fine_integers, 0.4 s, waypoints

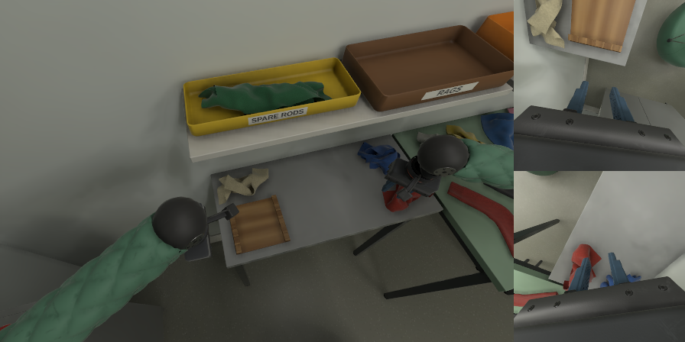R 650 -231 106, 10 0 -100, 66 75 7, 33. L 618 315 156, 18 -1 -98, -98 0 -18, 40. Base. Camera 417 211 748, 52 -9 -85, -21 -98 -3
64958,-23126,10640,10793,28542,545,3306,61755,31545,15560,-21348,21302,-1971,4021,0,0,0

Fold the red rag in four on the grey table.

66763,-24636,8271,3584,30689,88,3306,61775,31541,15526,-21346,21299,-1970,4021,-8,0,0
